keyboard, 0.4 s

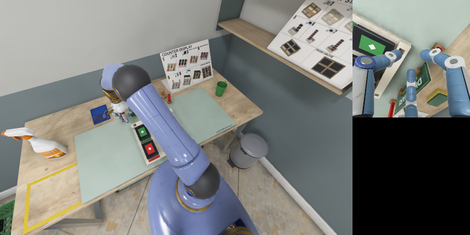R -297 660 485, 1 100 -1, -47 1 88, 37, tips 0 -26 147, 23 13 147, -23 13 147. Base. Camera 780, 0 81 59, 100 0 0

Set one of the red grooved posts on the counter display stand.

> a45 f3 w51
